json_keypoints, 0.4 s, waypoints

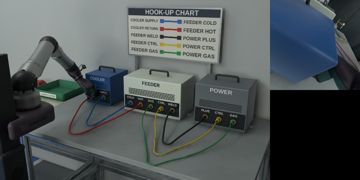R 681 137 876, 14 0 -99, 1 -100 0, 13, tips 15 33 124, 24 61 125, 6 61 125, -10 43 56, -22 42 51. Base. Camera -820 -1113 1547, 81 49 -31, 51 -86 -2
{"arm": {"points": [664.2, 137.8, 995.2, 681.2, 154.0, 876.4, 681.6, 120.9, 876.5], "thumb": [15.3, 33.0, 124.0], "index": [23.9, 61.0, 124.5], "middle": [6.5, 61.2, 125.2], "ring": [-10.0, 43.3, 55.6], "little": [-21.8, 41.8, 50.8]}, "base": [0.0, 0.0, 0.000]}

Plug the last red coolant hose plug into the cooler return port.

{"arm": {"points": [673.3, 137.4, 996.6, 688.2, 147.3, 877.5, 688.4, 127.3, 877.6], "thumb": [18.6, 55.4, 115.3], "index": [22.2, 50.9, 120.9], "middle": [5.7, 48.9, 119.8], "ring": [-10.3, 42.7, 55.8], "little": [-21.4, 41.8, 50.8]}, "base": [0.1, 0.0, 0.000]}
